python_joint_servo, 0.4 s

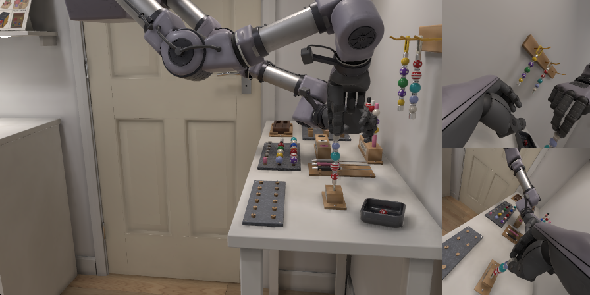R joints 40 15 70 52 -110 -81, 569 -293 160, 0 0 -100, 1 100 0, 4, tips 15 37 124, 21 57 126, 5 55 126, -11 40 63, -27 38 57. L joints 42 -17 27 100 -43 -51, 619 -186 142, 0 -98 -19, -95 6 -29, 21, tips 15 -29 125, 22 -65 126, 5 -65 125, -12 -65 122, -32 -65 109. Torso joints 620. Base. Camera 481 -1140 338, -17 95 -25, 99 17 -2
right.servo_j([0.702, 0.264, 1.227, 0.903, -1.918, -1.410])
right.gripper.move(0.004)
right.move_thumb(0.015, 0.037, 0.124)
right.move_index(0.021, 0.057, 0.126)
right.move_middle(0.005, 0.055, 0.126)
right.move_ring(-0.011, 0.040, 0.063)
right.move_little(-0.027, 0.038, 0.057)
left.servo_j([0.731, -0.305, 0.471, 1.751, -0.753, -0.889])
left.gripper.move(0.021)
left.move_thumb(0.015, -0.029, 0.125)
left.move_index(0.022, -0.065, 0.126)
left.move_middle(0.005, -0.065, 0.125)
left.move_ring(-0.012, -0.065, 0.122)
left.move_little(-0.032, -0.065, 0.109)
torso.move(0.620)
base.move(0.000, 0.000, 0.000)

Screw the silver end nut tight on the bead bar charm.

right.servo_j([0.635, 0.285, 1.335, 0.916, -1.837, -1.237])
right.gripper.move(0.000)
right.move_thumb(0.016, 0.044, 0.122)
right.move_index(0.021, 0.052, 0.124)
right.move_middle(0.005, 0.051, 0.124)
right.move_ring(-0.011, 0.041, 0.058)
right.move_little(-0.027, 0.038, 0.054)
left.servo_j([0.719, -0.307, 0.494, 1.735, -0.750, -0.873])
left.gripper.move(0.020)
left.move_thumb(0.015, -0.030, 0.124)
left.move_index(0.022, -0.065, 0.125)
left.move_ring(-0.013, -0.065, 0.122)
